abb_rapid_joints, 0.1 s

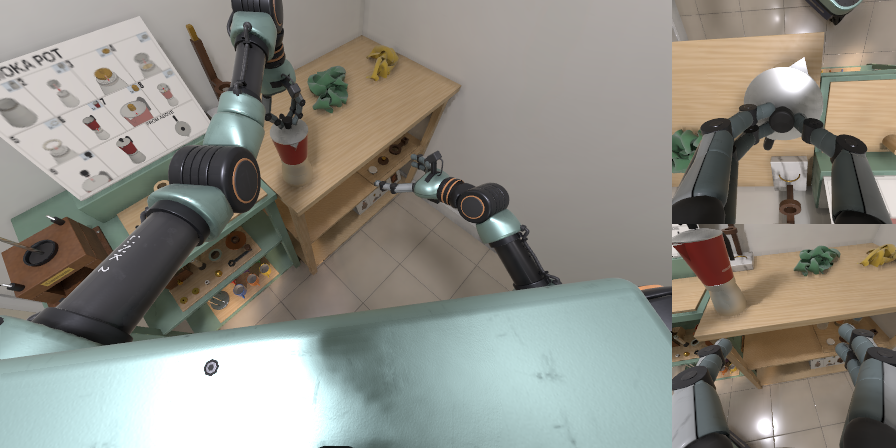R joints -13 33 123 48 -43 74, 522 -230 917, 78 44 -45, 49 -87 -1, 118, tips 0 -68 145, 12 67 146, -12 67 146. L joints 67 -18 45 -7 -111 -45, 660 53 1002, 2 -2 -100, -51 86 -3, 17, tips 0 17 145, 12 -18 146, -12 -16 146. Torso joints 687. Base. Camera 116 -9 1430, 46 -6 -88, -13 -99 0
T_ROB_R: MoveAbsJ [-13.2,33.0,123.0,48.4,-43.1,73.8], vmax, fine, tool0;
T_ROB_R: g_MoveTo 118.0;
T_ROB_R: Set_thumb [0.0,-68.0,145.2];
T_ROB_R: Set_index [11.5,67.3,146.5];
T_ROB_R: Set_middle [-11.5,66.9,146.2];
T_ROB_L: MoveAbsJ [66.8,-18.4,44.7,-6.8,-111.1,-44.6], vmax, fine, tool0;
T_ROB_L: g_MoveTo 16.9;
T_ROB_L: Set_thumb [0.0,17.0,144.6];
T_ROB_L: Set_index [11.5,-17.5,145.9];
T_ROB_L: Set_middle [-11.5,-16.4,145.7];
Set_torso [687.2];
Set_base [0.0,0.0,0.0];

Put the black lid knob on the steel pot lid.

T_ROB_R: MoveAbsJ [-13.1,33.0,122.9,48.5,-43.2,73.7], vmax, fine, tool0;
T_ROB_R: g_MoveTo 118.1;
T_ROB_R: Set_thumb [0.0,-68.7,145.0];
T_ROB_R: Set_index [11.5,67.2,146.5];
T_ROB_L: MoveAbsJ [67.7,-18.1,42.4,-5.9,-110.1,-72.3], vmax, fine, tool0;
T_ROB_L: g_MoveTo 2.0;
T_ROB_L: Set_thumb [0.0,-7.6,131.8];
T_ROB_L: Set_index [11.5,2.6,137.3];
T_ROB_L: Set_middle [-11.5,4.6,136.5];
